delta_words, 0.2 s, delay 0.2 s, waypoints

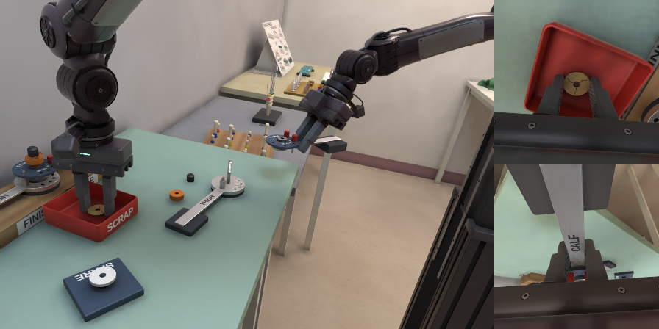R 150 300 758, -49 82 -29, 51 0 -86, 18. L -216 359 533, 0 100 0, -100 0 8, 31. Base. Camera 1224, 5 43 90, 99 -11 0

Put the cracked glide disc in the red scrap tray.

R right 0 tipaway 0 close 18 L down 6 away 1 tipaway 0 close 31 B500500500
